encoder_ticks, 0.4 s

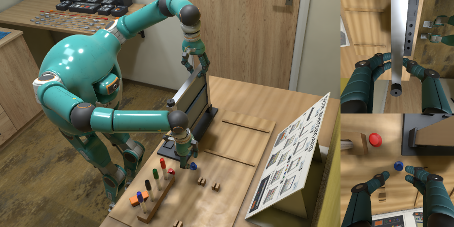R joints 111 49 -94 57 116 -76 -67, 639 -179 70, 0 17 -99, -9 98 17, 34, tips 0 -26 146, 12 25 147, -12 25 147. L joints 132 44 -84 64 -68 100 -130, 563 79 280, 2 0 -100, -100 1 -2, 17, tips 0 17 144, 12 -17 145, -12 -17 146. Torso joints 431. Base. Camera 1059 -836 980, -44 62 -65, 87 48 -14
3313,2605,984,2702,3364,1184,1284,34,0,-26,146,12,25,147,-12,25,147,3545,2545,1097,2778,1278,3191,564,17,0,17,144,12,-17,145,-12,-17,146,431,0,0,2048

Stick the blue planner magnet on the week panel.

3287,2580,990,2684,3356,1200,1283,28,0,-24,146,12,22,147,-12,22,147,3536,2542,1093,2780,1277,3188,563,2,0,-12,129,12,4,136,-12,8,135,430,0,0,2048
